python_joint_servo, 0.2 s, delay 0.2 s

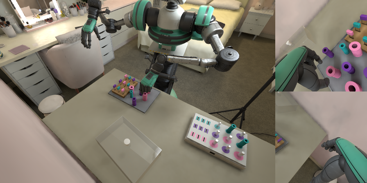R joints -4 63 48 129 74 -98 18, 383 -405 306, 0 0 -100, 100 0 0, 96, tips 15 -12 123, 21 106 124, 4 106 125, -13 107 122, -28 104 102. L joints 79 37 -87 115 42 -70 60, 470 3 105, -1 2 -100, -91 41 2, 28, tips 15 -17 124, 15 -76 125, 7 -44 74, -10 -40 66, -21 -39 60. Torso joints 235. Base. Camera 1023 209 719, -62 -30 -73, -42 91 -2
right.servo_j([-0.070, 1.106, 0.840, 2.252, 1.295, -1.709, 0.311])
right.gripper.move(0.096)
right.move_thumb(0.015, -0.012, 0.123)
right.move_index(0.021, 0.106, 0.124)
right.move_middle(0.004, 0.106, 0.125)
right.move_ring(-0.013, 0.107, 0.122)
right.move_little(-0.028, 0.104, 0.102)
left.servo_j([1.383, 0.640, -1.514, 2.011, 0.739, -1.214, 1.046])
left.gripper.move(0.028)
left.move_thumb(0.015, -0.017, 0.124)
left.move_index(0.015, -0.076, 0.125)
left.move_middle(0.007, -0.044, 0.074)
left.move_ring(-0.010, -0.040, 0.066)
left.move_little(-0.021, -0.039, 0.060)
torso.move(0.235)
base.move(0.000, 0.000, 0.000)

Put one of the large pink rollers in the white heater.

right.servo_j([-0.070, 1.105, 0.840, 2.251, 1.296, -1.709, 0.310])
left.servo_j([1.361, 0.620, -1.525, 1.990, 0.710, -1.190, 1.050])
left.move_little(-0.021, -0.039, 0.059)
